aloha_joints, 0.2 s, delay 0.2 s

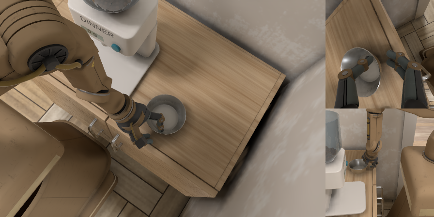R joints 23 69 109 -133 40 -63, 331 -230 42, 13 -56 -82, -86 35 -38, 23, tips 0 -19 121, 10 19 123, -10 19 123. Torso joints 293. Camera 193 -285 718, 29 10 -95, 56 -83 8
[0.399, 1.202, 1.900, -2.322, 0.690, -1.101, 0.22, 0.000, -0.019, 0.121, 0.010, 0.019, 0.123, -0.010, 0.019, 0.123, 0.293]

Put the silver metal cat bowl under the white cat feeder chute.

[0.429, 1.262, 1.831, -2.346, 0.681, -1.106, 0.07, 0.000, -0.007, 0.118, 0.010, 0.009, 0.120, -0.010, 0.009, 0.120, 0.293]
